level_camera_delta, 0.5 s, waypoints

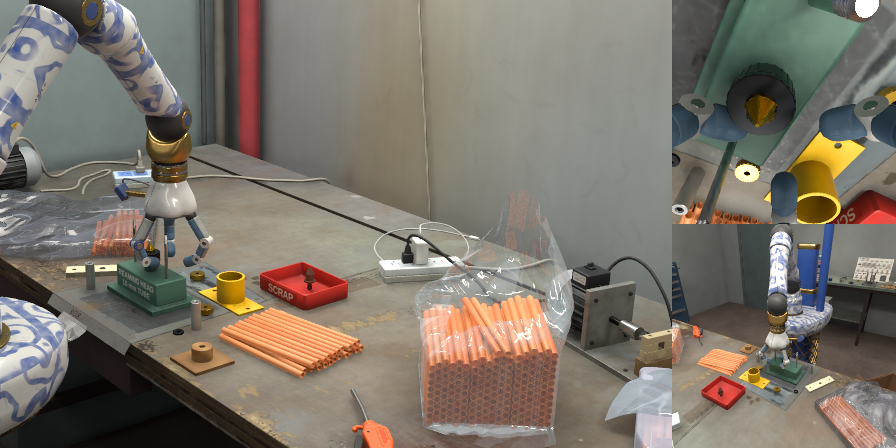R -263 652 1719, -1 100 0, 76 1 65, 47, tips 0 -31 132, 28 16 132, -27 16 133. Base. Camera 718, 1 32 95, 100 -2 0

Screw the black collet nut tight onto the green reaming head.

R473500513500500500499t500500500i500500500m500500500 B500500500
